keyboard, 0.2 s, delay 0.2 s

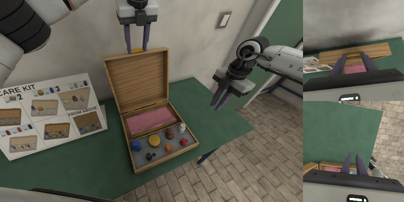R 303 387 342, 0 100 0, 38 0 -93, 20. L -65 187 504, -13 94 33, 93 0 37, 60. Base. Head 8 46. Camera 536, 0 72 69, 100 0 0

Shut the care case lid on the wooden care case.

L> d14 r3 s35 k2 l1 x6
